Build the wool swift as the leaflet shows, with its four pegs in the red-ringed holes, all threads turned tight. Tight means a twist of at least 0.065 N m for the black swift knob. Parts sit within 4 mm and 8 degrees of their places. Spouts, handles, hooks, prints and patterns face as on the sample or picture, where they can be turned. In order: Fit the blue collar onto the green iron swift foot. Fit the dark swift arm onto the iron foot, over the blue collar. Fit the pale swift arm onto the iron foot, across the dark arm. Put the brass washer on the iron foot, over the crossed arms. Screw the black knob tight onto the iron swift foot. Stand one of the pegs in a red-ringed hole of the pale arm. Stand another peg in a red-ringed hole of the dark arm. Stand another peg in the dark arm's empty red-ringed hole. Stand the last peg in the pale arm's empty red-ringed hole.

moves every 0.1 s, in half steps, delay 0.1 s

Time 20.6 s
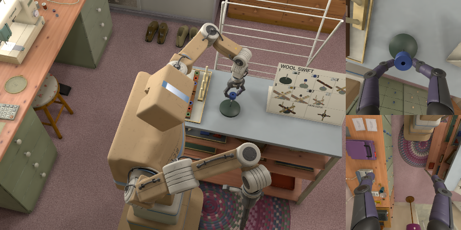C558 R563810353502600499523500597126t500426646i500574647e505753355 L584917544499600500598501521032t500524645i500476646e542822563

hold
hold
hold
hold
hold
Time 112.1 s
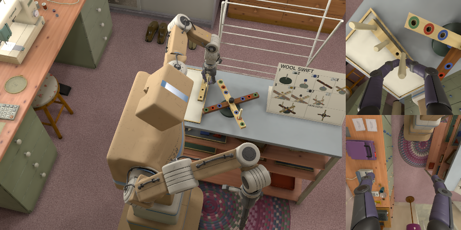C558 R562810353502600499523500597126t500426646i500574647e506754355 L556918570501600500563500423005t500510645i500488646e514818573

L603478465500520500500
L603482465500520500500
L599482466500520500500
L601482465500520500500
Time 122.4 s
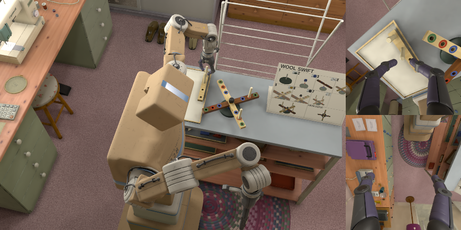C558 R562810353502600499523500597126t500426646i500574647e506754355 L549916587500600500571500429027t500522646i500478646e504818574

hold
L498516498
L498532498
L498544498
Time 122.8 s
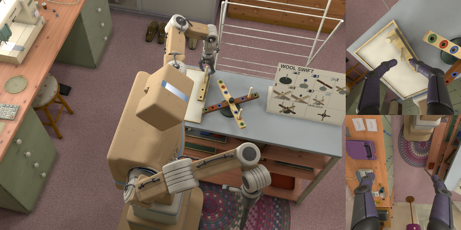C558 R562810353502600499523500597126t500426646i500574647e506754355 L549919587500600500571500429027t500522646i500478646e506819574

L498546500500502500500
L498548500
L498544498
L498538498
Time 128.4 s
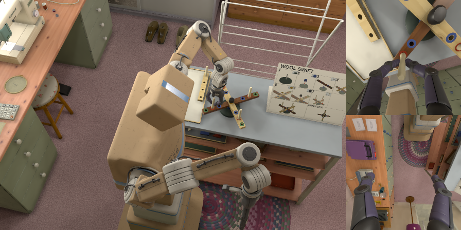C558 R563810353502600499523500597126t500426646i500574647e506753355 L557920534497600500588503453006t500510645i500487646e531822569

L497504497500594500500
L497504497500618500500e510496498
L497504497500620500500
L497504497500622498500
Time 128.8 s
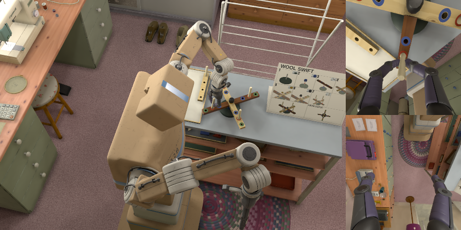C558 R563810353502600499523500597126t500426646i500574647e506753354 L557920534498600502534503406006t500510645i500487646e532822568

L495506497500624500500
L495506497500624500500
L498506498500570500500
L498504498500476500500
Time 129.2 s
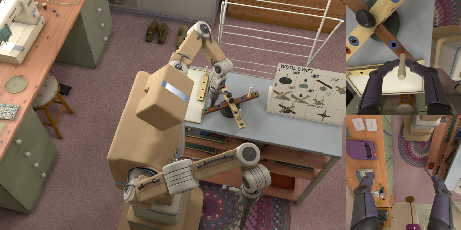C558 R562810353502600499523500597126t500426646i500574647e506753354 L557921533500600503460503408006t500510645i500487646e532822568

L500506500500408500500
L500506500500380500500
L498506500500378500500
L498506500500376498500
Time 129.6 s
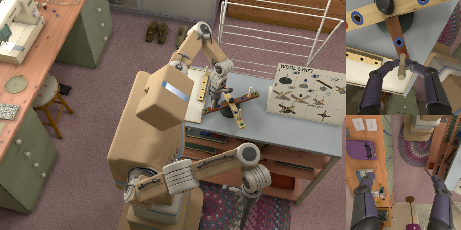C558 R563810353502600499523500597126t500426646i500574647e506753354 L557921533498600502522502403006t500510645i500487646e532823568

L498506502500378500500
L498504502500378500500
L498504500500428500500
L498506498502522500500e508496498
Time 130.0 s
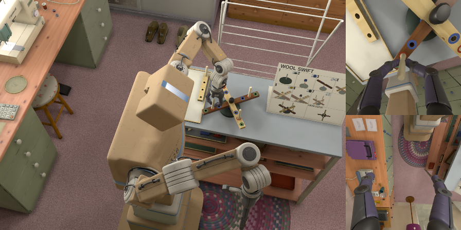C558 R563810353502600499523500597126t500426646i500574647e506753354 L557922534497600500589502454006t500510645i500487646e531823568

L497506497502594500500
L499506496500622500500
L495506497500622500500
L495506497500620500500t500473484i500542471
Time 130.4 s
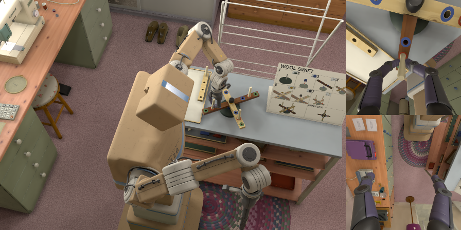C558 R563810353502600499523500597126t500426646i500574647e506753354 L557923534498600502534503406006t500510645i500487646e532823568

L497508497500624500500
L497508497500622500500
L498502500500494500500
hold
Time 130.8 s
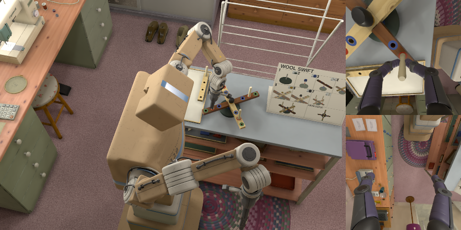C558 R562810353502600499523500597126t500426646i500574647e506753354 L556923533499600503477503403006t500510645i500487645e532823568

hold
hold
hold
hold
L500496498
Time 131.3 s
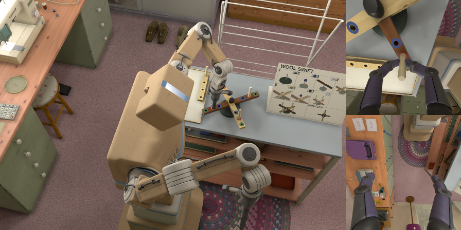C558 R562810353502600499523500597126t500426646i500574647e506753354 L556923533499600503492503400006t500510645i500487645e532823568

L502492498500498498500
L500492498
L498494498t500479489i500533480
Lt500493497i500513495
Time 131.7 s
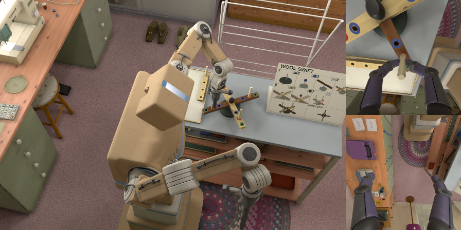C558 R563810353502600499523500597126t500426646i500574647e506753354 L557921533499600503493503400006t500510645i500487645e532823568

Lt500501500i500499500
Lt500503500i500497500
Lt500504500i500495500
Lt500515500i500486500
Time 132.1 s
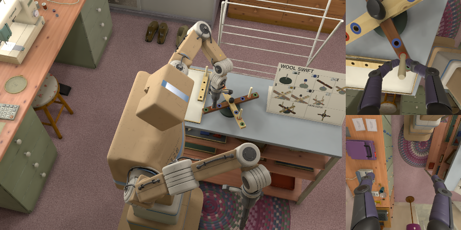C558 R562810353502600499523500597126t500426646i500574647e506753354 L557921533499600503493503400012t500513645i500484646e532823568

Lt500515500
Lt500511500i500492500
Li500498500
Lt500500501
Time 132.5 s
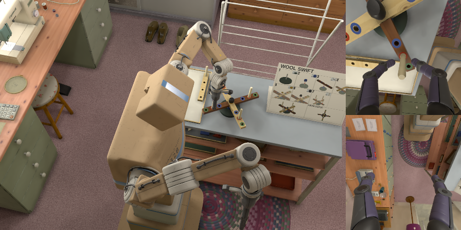C558 R562810353502600499523500597126t500426646i500574647e506753354 L557921533499600503493503400038t500528645i500473646e532823568

L498498498t500496501i500504501
L498482498
L498462498t500496500i500504500
L498440498t500493498i500510497
L498426502t500498499i500503499
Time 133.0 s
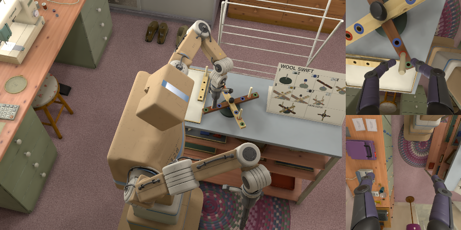C558 R563810353502600499523500597126t500426646i500574647e506753354 L557915533500600502493502400030t500523646i500477647e529820569

L500434516502498502500i500500501
L501450533502492502500t500502501i500497501
L504472546500480500500i500498501
L504490554500470498500
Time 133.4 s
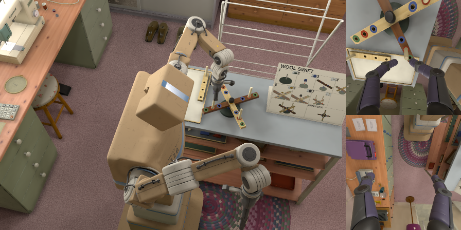C558 R562810353502600499523500597126t500426646i500574647e506753354 L557902538500600503497503400026t500522646i500479647e523817571

L503500559500464500500
L501504557500464500500
L500506555500462498500
L498508554500462498500
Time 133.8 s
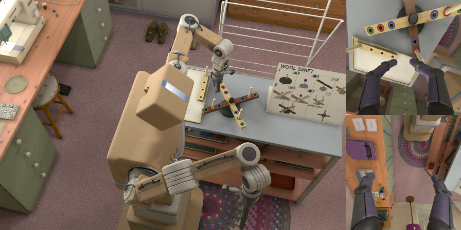C558 R562810353502600499523500597126t500426646i500574647e506753354 L558902550499600502522502403027t500522646i500478647e515816573

L498508556500464498500
L496510556502464498500
L496510556502462500500
L494508557500462500500
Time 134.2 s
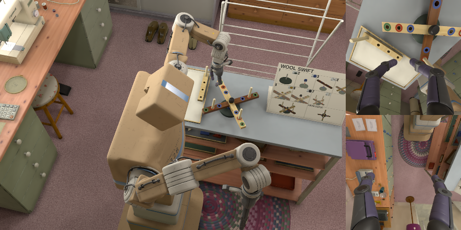C558 R562810353502600499523500597126t500426646i500574647e506753354 L558904562500600501548501412027t500522646i500478647e511815574

L495508559500462498500
L493508559502464498500
L491508559502464500500
L489508560500462500500
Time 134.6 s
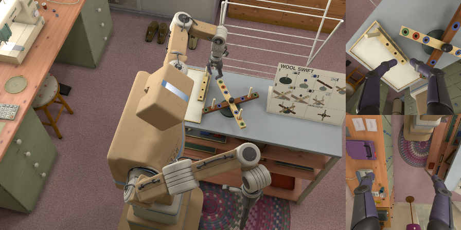C558 R562810353502600499523500597126t500426646i500574647e506753354 L557905574500600501570501428027t500522646i500478647e509814574

L488508558500462498500
L486510558500462498500
L486512558502464500500
L484514559502466500500
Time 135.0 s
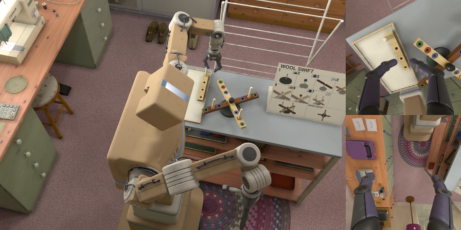C558 R562810353502600499523500597126t500426646i500574647e506753354 L555907587500600500586500450027t500522646i500478647e510814574

L484522559502470500500
L484532555500478500500
L487536536
L493532516
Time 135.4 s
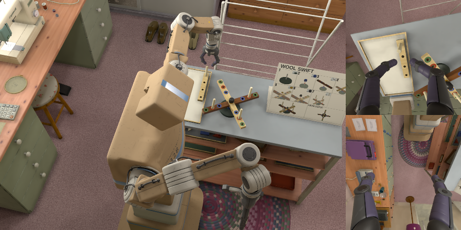C558 R562810353502600499523500597126t500426646i500574647e506753354 L552912599499600499594500467027t500522646i500478647e514816573

L497518503
L498506498502500498500
L496502499
hold
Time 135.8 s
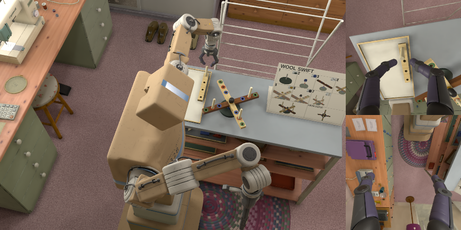C558 R563810353502600499523500597126t500426646i500574647e506753354 L552915600500600500594500467027t500522646i500478647e514816573

hold
hold
hold
L498516498
L498532498
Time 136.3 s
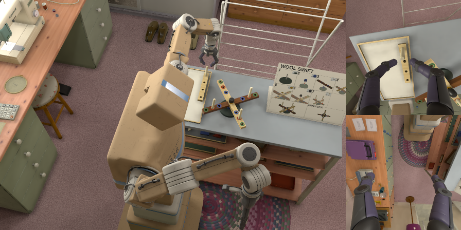C558 R563810353502600499523500597126t500426646i500574647e506753354 L552916600500600500594500467027t500522646i500478647e515817573

L498542498
L498546498
L498548498
L497546497
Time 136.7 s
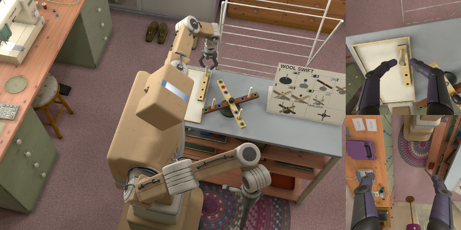C558 R563810353502600499523500597126t500426646i500574647e506753354 L552925600500600500594500467027t500522646i500478647e520820572

L496540499
L496530499
L496516499
hold
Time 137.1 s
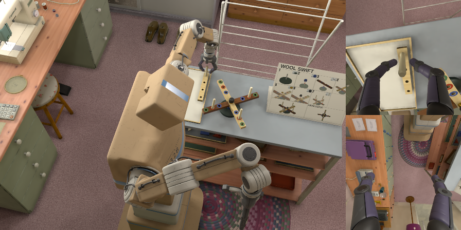C558 R563810353502600499523500597126t500426646i500574647e506753354 L552932600500600500594500467027t500522646i500478647e523822571

hold
Lt500495500i500505500
hold
Lt500495500i500505500
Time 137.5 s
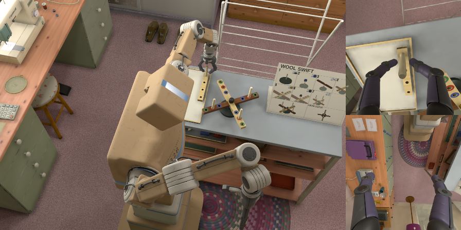C558 R562810353502600499523500597126t500426646i500574647e506753354 L552932600500600500594500467021t500519646i500481647e523822571

Lt500495500i500505500
Lt500495500i500505500
Lt500495500i500505500
Lt500495500i500506500
